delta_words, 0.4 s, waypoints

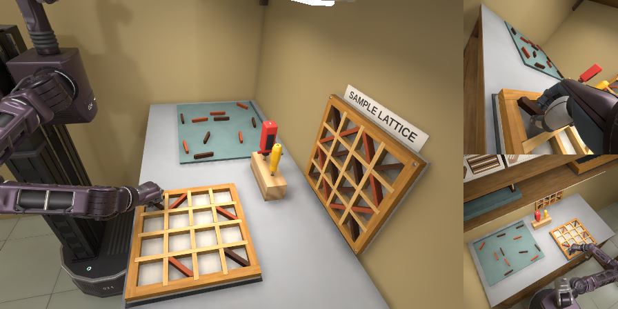R -214 573 487, 14 96 22, 54 -26 80, 8, tips 13 29 105, 19 49 105, 5 49 105, -8 36 48, -18 35 44. Base. Camera 614, 3 61 79, 100 -5 0

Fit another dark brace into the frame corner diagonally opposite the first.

R down 2 tipnear 8 tipleft 4 close 8t501508498i499495498m500496499r500500500l500500500
